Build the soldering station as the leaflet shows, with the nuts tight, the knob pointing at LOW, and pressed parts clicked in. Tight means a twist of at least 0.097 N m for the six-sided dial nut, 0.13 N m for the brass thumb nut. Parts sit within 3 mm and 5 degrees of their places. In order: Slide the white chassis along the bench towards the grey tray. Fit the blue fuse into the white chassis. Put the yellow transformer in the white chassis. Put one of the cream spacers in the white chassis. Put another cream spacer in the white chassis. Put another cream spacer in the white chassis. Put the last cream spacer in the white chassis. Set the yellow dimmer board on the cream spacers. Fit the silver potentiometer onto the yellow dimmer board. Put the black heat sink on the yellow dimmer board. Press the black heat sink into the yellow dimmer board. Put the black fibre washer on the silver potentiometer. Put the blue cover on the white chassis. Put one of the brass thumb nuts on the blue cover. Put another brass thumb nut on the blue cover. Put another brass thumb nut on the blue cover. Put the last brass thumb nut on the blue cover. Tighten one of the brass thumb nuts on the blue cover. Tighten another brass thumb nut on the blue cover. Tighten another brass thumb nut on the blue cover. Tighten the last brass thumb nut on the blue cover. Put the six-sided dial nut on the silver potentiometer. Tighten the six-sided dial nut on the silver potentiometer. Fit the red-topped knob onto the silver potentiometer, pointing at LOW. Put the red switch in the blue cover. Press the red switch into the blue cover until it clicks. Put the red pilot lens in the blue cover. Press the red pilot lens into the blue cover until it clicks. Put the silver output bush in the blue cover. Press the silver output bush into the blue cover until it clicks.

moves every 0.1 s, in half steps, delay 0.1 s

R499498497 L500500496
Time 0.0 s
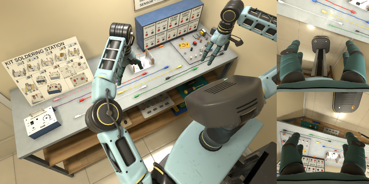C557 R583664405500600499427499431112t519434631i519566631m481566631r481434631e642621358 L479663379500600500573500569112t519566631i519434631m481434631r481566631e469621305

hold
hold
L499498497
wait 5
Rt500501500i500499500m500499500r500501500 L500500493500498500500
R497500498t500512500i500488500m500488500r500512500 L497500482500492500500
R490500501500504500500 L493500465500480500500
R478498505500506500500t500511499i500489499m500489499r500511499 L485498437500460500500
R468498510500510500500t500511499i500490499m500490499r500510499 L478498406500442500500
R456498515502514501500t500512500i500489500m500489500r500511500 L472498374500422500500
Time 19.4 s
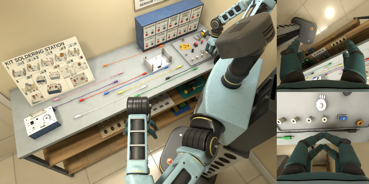C557 R611727467507598484591500542000t519497629i519507630m481505630r481495630e632611440 L493689319499600500401499513112t519566631i519434631m481434631r481566631e500641244

Rt500517490i500472482m500472481r500528481
Rt500511493i500480488m500479487r500521487
Rt500505497i500489494m500489494r500511494
Rt500499500i500499499m500498499r500502499
Rt500499500m500498499r500502499
Ri500499499
hold
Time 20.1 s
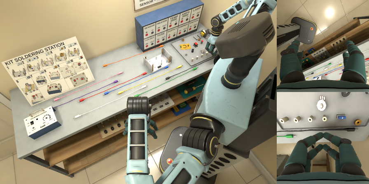C557 R611725468507598484591500542000t519494630i519508630m481507630r481493630e632610438 L493689320499600500401499513112t519566631i519434631m481434631r481566631e500641244

R501500498m500497498r500503498
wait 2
R504500505500484500500t499500500i500499500m500499499r500501499
R509500512500466500500t500495500i500504500m500505500r500495500
R516500524500438500500t500489501i500509501m500511501r500489501
R524500534498412499500t500489501i500509501m500512501r500488501
R529500544499386497500m500508501r500492501e508512505
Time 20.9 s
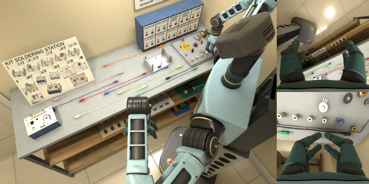C557 R612725470511598485580500560010t519487630i519513630m481513630r481487630e633611439 L493689320499600500401499513112t519566631i519434631m481434631r481566631e500641244

R534498552499368497500e510512504
R536498553499360497500i500501500r500499500
R536498553499358497500m500499500r500501500
R533502549500370496500t500501500i500499500m500499500
R528506541502386497500
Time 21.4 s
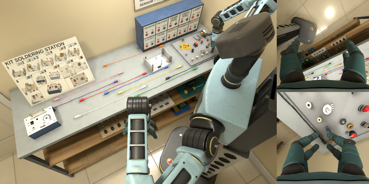C557 R619725481519598499503501600019t519482631i519518631m481518631r481482631e636613439 L493689320499600500401499513112t519566631i519434631m481434631r481566631e500641244

R521518530501416498500
R514528518501446498500
R509524508501472498500m500499500r500501500
R505514503
hold
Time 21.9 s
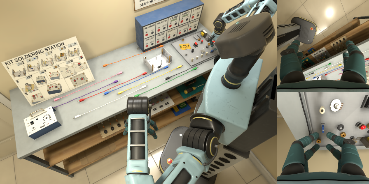C557 R622729486518598509457500590017t519483631i519517631m481517631r481483631e638616440 L493689320499600500401499513112t519566631i519434631m481434631r481566631e500641244

hold
hold
R499512497
R498524499500498500500
R498534499
R500534500500496500500
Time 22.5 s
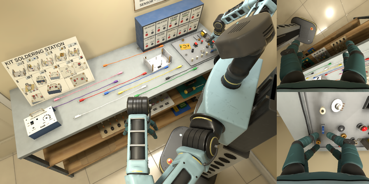C557 R622731486519598509456500590017t519483631i519517631m481517631r481484631e638617441 L493689319499600500401499513112t519566631i519434631m481434631r481566631e500641244

R500526500
hold
hold
Rt500505500i500495500m500495500r500505500
hold
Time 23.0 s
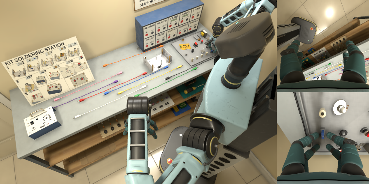C557 R622736486519598509454501589017t519483631i519517631m481517631r481484631e637620444 L493689320499600500401499513112t519566631i519434631m481434631r481566631e500641244

Rt500505500i500495500
Rt500505500i500495500m500495500r500505500
Rt500505500i500495500m500495500r500505500
Rt500505500i500495500m500495500r500505500
Rt500499500i500501500m500495500r500505500
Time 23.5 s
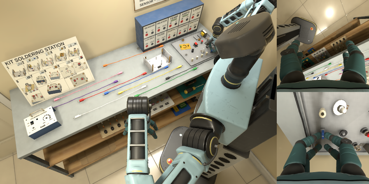C557 R622736486519598509454500589004t519490631i519510631m481510631r481490631e637620444 L493689320499600500401499513112t519566631i519434631m481434631r481566631e500641244

Rt500505498i500493497m500494498r500506498
Rt500515492i500478488m500481489r500519489
Rt500523486i500466478m500470478r500530478
Rt500525485i500464474m500467475r500533475
Rt500523486
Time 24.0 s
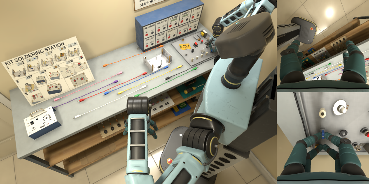C557 R622736486519598509454500589000t519493630i519509631m481505630r481495630e637620444 L493689320499600500401499513112t519566631i519434631m481434631r481566631e500641244

hold
hold
R501482498
R499464497
R492444495
R479434489
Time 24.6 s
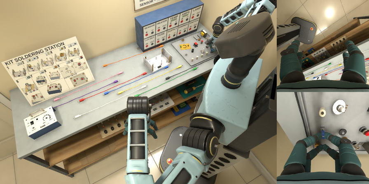C557 R622734486518598509454500589000t519493630i519509631m481505630r481495630e637619443 L493689320499600500401499513112t519566631i519434631m481434631r481566631e500641244

R454444483
R429460474
R397474464
R374482457500498500500
R350482449
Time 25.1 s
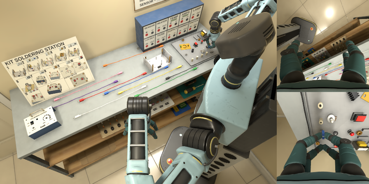C557 R612724483519598509454500589000t519493630i519509631m481505630r481495630e636614440 L493689319499600500401499513112t519566631i519434631m481434631r481566631e500641244

R335482444
R322480441501498503500
R319480439e448582583
R339480445501498503500
R364484453501498503500
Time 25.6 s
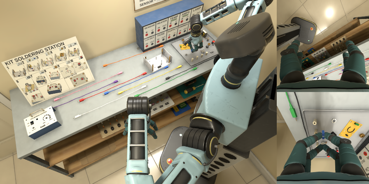C557 R579720473519598510453500588000t519493630i519509631m481505630r481495630e629622451 L493689320499600500401499513112t519566631i519434631m481434631r481566631e500641244

R386486460e453604560
R395484465e424546542
R381484461e378476523
R361486454
R351498445498498503500
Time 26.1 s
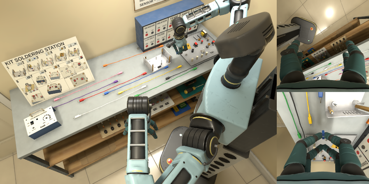C557 R555717465519597511452499588000t519493630i519509631m481505630r481495630e615634463 L493689320499600500401499513112t519566631i519434631m481434631r481566631e500641244

R361516444
R386544453497496505500i500464473
R416566464
R450572478
R474564489
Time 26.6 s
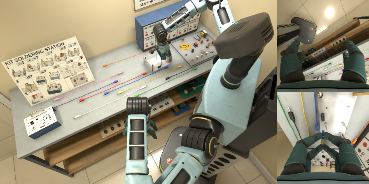C557 R530721457519598511451500587000t519493630i519509631m481505630r481495630e584628460 L492689319499600500401499513112t519566631i519434631m481434631r481566631e500641244

R489542495
hold
hold
hold
hold
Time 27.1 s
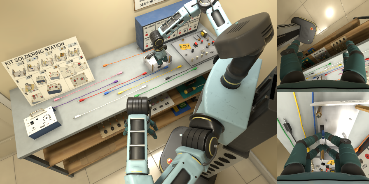C557 R526729455518598511451499587000t519493630i519509631m481505630r481495630e578631460 L493689319499600500401499513112t519566631i519434631m481434631r481566631e500641244

R503500499
R504504500
R504508500501498498500
R506510499
R506512499
R506514499
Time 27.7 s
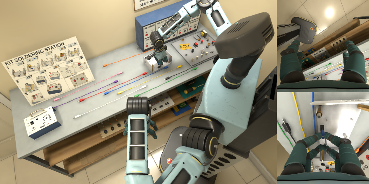C557 R527731455518598511450499587000t519493630i519509631m481505630r481495630e577631460 L493689319499600500401499513112t519566631i519434631m481434631r481566631e500641244

R507514500
R507514500500498500500
R506514499
R506514499501498498500
R503512499
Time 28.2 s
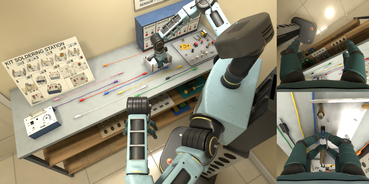C557 R527734455518598511450500586000t519493630i519509631m481505630r481495630e577632460 L493689319499600500401499513112t519566631i519434631m481434631r481566631e500641244

hold
R503498499500500500500
hold
hold
hold
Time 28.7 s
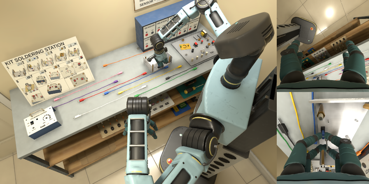C557 R527734455519598512449499586000t518493630i519509631m481505630r481495630e576633460 L493689319499600500401500513112t519566631i519434631m481434631r481566631e500641244

hold
hold
Rt500526483i500459464m500463468r500537468
R501502498t500530479i500455457m500459461r500541461
R502504497t500531478i500455455m500459459r500541459
R502506497
